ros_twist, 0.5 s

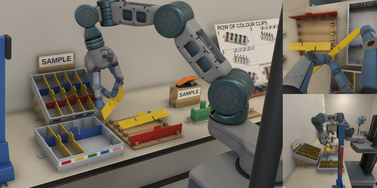R 538 220 137, -21 -24 -95, 71 64 -31, 0, tips 0 -8 157, 98 0 155, 0 8 157, -98 0 155. Camera -513 776 636, 78 -50 -39, -52 -85 5

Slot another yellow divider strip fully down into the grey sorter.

twist: {linear: {x: -0.086, y: 0.178, z: -0.012}, angular: {x: 0.38, y: -0.26, z: 1.21}}
gripper: {position: 0.000}
thumb: {thumb_x: 0.000, thumb_y: 0.000, thumb_z: 0.000}
index: {index_x: 0.000, index_y: 0.000, index_z: 0.000}
middle: {middle_x: 0.000, middle_y: 0.000, middle_z: 0.000}
ring: {ring_x: 0.000, ring_y: 0.000, ring_z: 0.000}
